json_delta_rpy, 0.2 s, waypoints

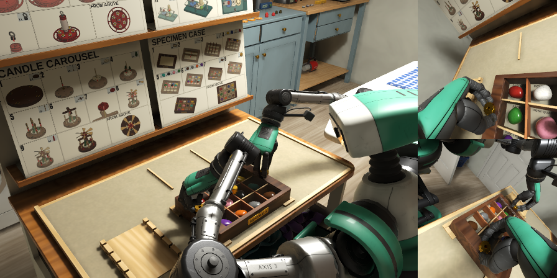R 462 -11 72, 0 0 -100, -25 97 0, 19, tips 15 30 124, 24 64 125, 6 64 125, -10 40 64, -22 39 58. L 483 240 71, -2 0 -100, -83 -56 2, 20, tips 16 -29 124, 23 -64 125, 6 -64 124, -10 -40 63, -21 -39 58. Base. Camera -51 763 709, 60 -62 -50, -72 -70 1

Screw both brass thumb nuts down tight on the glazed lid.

{"right": {"position": {"x": 0.3, "y": 0.5, "z": 0.8}, "rotation": {"roll": 0.4, "pitch": -0.4, "yaw": -25.9}, "grip": 0.03, "thumb": {"thumb_x": 2.8, "thumb_y": 21.1, "thumb_z": -7.2}, "index": {"index_x": -2.1, "index_y": -11.4, "index_z": -3.2}, "middle": {"middle_x": -0.6, "middle_y": -11.4, "middle_z": -4.3}, "ring": {"ring_x": 0.2, "ring_y": -0.3, "ring_z": -2.8}, "little": {"little_x": 1.1, "little_y": 0.5, "little_z": -2.4}}, "left": {"position": {"x": 0.6, "y": 0.6, "z": -0.3}, "rotation": {"roll": -0.2, "pitch": -0.4, "yaw": -26.9}, "grip": 0.04, "thumb": {"thumb_x": 1.5, "thumb_y": -24.5, "thumb_z": -9.0}, "index": {"index_x": -1.5, "index_y": 10.6, "index_z": -3.5}, "middle": {"middle_x": 0.0, "middle_y": 9.5, "middle_z": -3.5}, "ring": {"ring_x": 0.0, "ring_y": 0.0, "ring_z": -3.0}, "little": {"little_x": 1.2, "little_y": 0.0, "little_z": -1.6}}, "base": {"forward": 0.1, "left": 0.1, "turn_left": 0.0}}
